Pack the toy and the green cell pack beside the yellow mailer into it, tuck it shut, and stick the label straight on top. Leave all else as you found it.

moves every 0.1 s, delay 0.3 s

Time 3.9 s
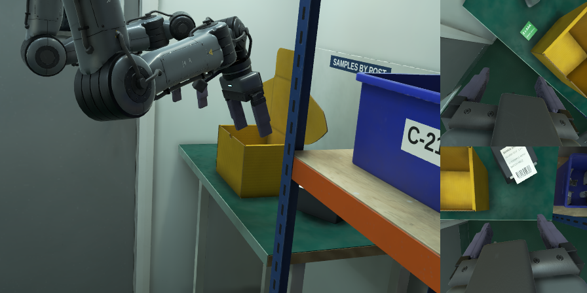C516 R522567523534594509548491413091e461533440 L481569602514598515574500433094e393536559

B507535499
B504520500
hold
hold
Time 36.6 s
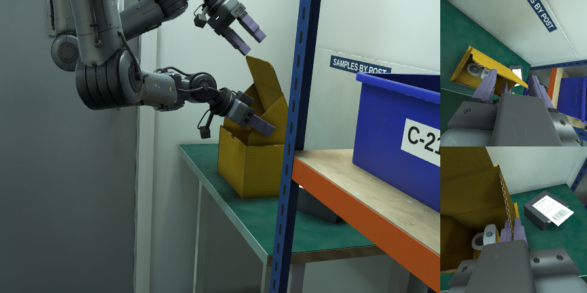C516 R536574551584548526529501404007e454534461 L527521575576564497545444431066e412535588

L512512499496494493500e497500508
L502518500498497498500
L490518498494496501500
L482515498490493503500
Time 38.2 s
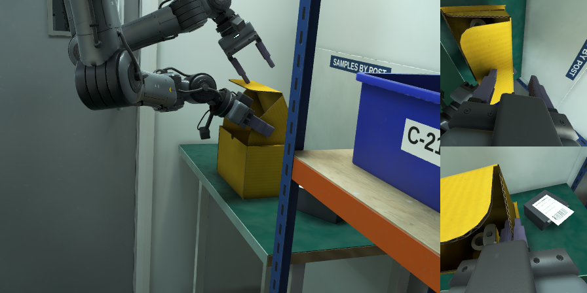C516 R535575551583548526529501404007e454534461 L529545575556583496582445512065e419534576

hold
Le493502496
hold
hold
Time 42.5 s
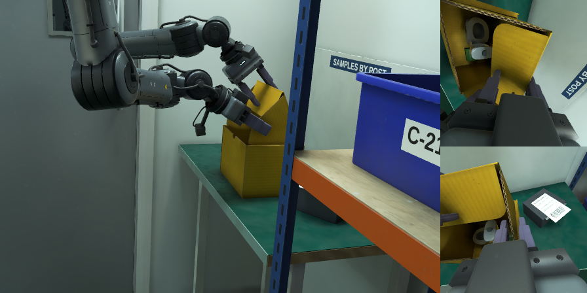C516 R530572549583550526529502404023e450535457 L534558577567574507571434523052e411534599

R495508489517501505500e496495471 L495510497503500495500
R499511487517502504500e495494474 L492513496504499493494
R500513486518503504500e495494476 L488516495504498492500
R504514484518503505500 L486518495504498492500
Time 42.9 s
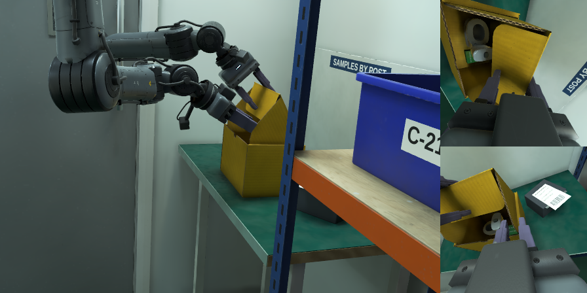C516 R523571545579550536528522407023e446533446 L532560577571570508568429519052e409533603

R508514484517503504500 L485519495
R512514484517503504500 L485520494500500501500
R513514484517503504500 L485520495498501505500e491500501
R516513483517503504500 L487518495495503510505
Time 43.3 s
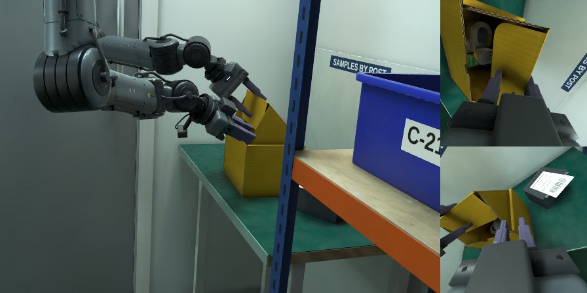C516 R524577539577545545521548415023e445531436 L527567575578561514559421517046e404533606

R517512483518503504500 L489513496491505515500
R519512481518503504500 L490510497489505518513
R520512479517502504500 L489510497489505519500
R521511478517501505500 L488514498490504516500
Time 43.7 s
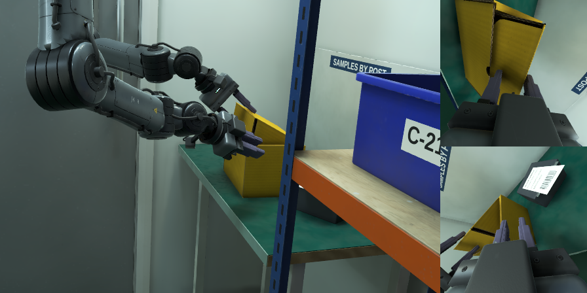C516 R530583532577537552514570430023e445529432 L521574573571570508568429519046e400533605

R521510477517501505500 L489520498494503510500
R519510478517501505500 L492522498
R519509480517501506500 L496519499499500501500
R519507482517500506500 L498514499
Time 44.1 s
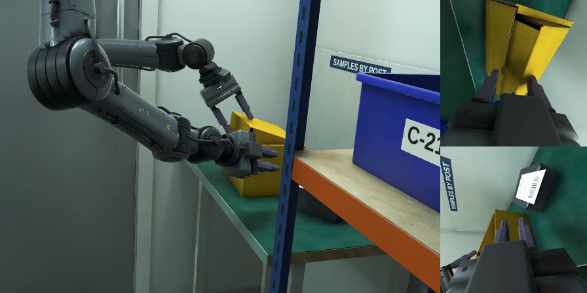C516 R540587522576528558506587451023e447528431 L517579572553585492583450524060e398536589

R517506485517500506500 L500509499
R513505490515500506500 L500505500
R510503495512500505500 Le502500504
R506502498508500503500
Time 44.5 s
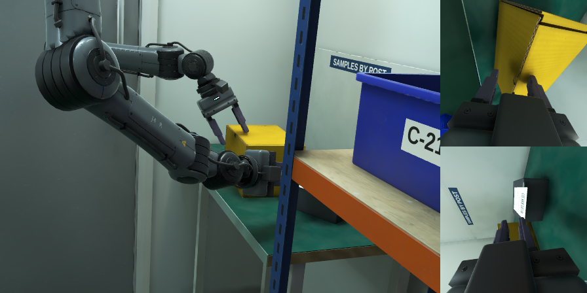C516 R548591514575519564497597475023e451529433 L515586572551585491584452524060e397536589

hold
R500500500
hold
hold
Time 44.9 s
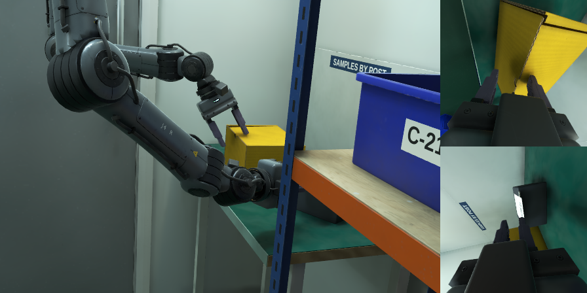C516 R552592512573513567491599491023e452529435 L515587572551585491584452524060e398536590

R505507503500499500500 L498487499
R510514507 L498473500500501501494
R513514512500498500500 L504463505501502499500
R514511513 L510463510503503498474
R513507511 L523473519506506497500
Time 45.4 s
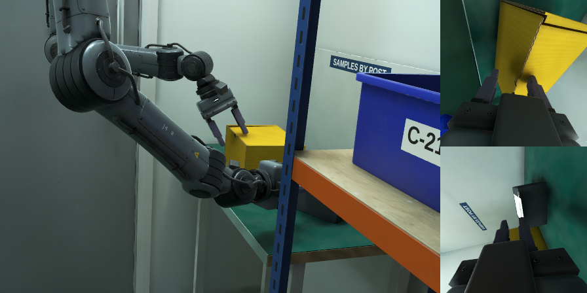C516 R553595513573513567491599490023e455530439 L514583571551585490585452524060e397536588

R510504508499500501478 L534484528508509495471e530498510
R506501505 L539489532508510494500e532496517
R502500502 L538490531508510494480
R500501500500500500500 L533492527508509495500
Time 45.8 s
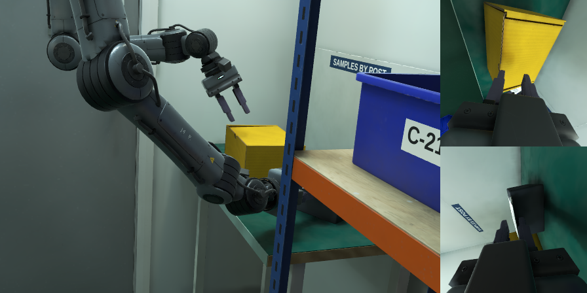C516 R559599518572513568491599490023e462531447 L521570578554584492584448514027e405536588

L526494522506507496500
L515496513503504497500
hold
hold
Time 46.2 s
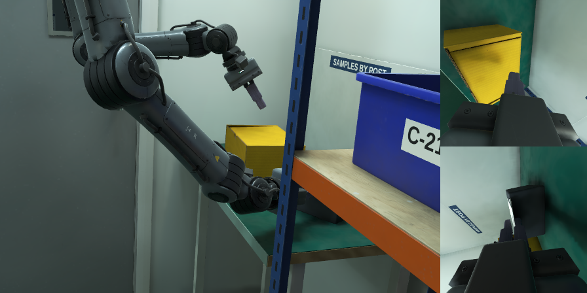C516 R560599519572513568491599490001e462530448 L537566591559580494580441496000e417533595

hold
R500495500
R500486500
R500477500e495496479 L500500500
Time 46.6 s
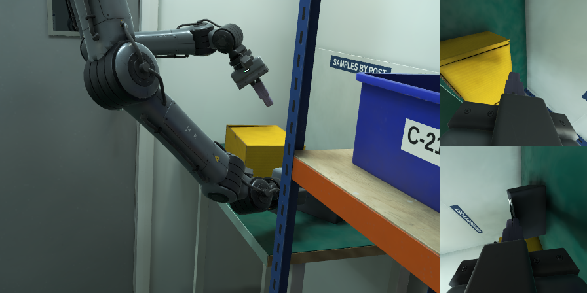C516 R560598519572513568491599490000e462530448 L539565593561579494579439493000e418533596

R499473499e495495476
R499471500500503500500e490496480
R499471501500506500500
R496478506500511500500
